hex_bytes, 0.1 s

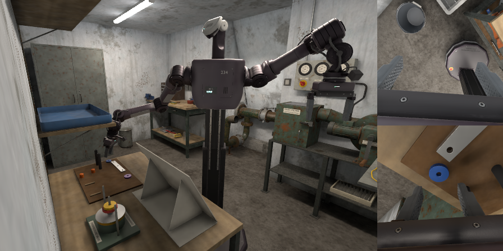R -543 522 1229, -30 95 2, -6 0 -100, 52. L 487 143 672, 0 100 0, -99 0 12, 110. Base. Camera 1410, 0 25 97, 100 0 0

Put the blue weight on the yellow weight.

8007FB8078008008008778027FA803800800800000800800800
